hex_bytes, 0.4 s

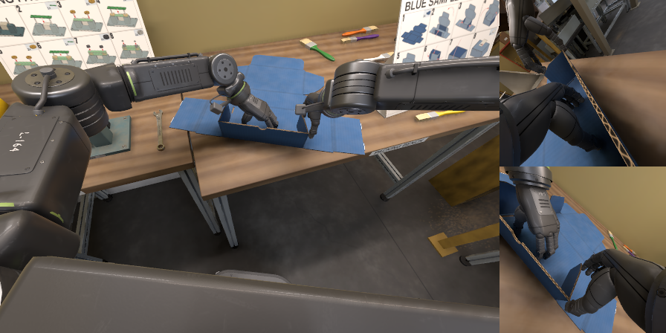R 152 383 376, 0 100 1, -3 -1 100, 59, tips 13 3 104, 17 76 105, 3 74 105, -11 74 102, -23 74 92. L 22 453 414, 1 100 1, -98 1 19, 68, tips 12 1 105, 18 -79 105, 3 -80 104, -10 -81 102, -23 -80 90. Base. Head 6 57. Camera 467, 0 84 54, 100 0 0

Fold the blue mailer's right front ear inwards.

6429F67047218533FD4A87F97F280D8007EE80280080080080080080080080080073E83C6F77FA805612C9781861B7C87F69237F18058A97EC80084280080883481A800800800800800
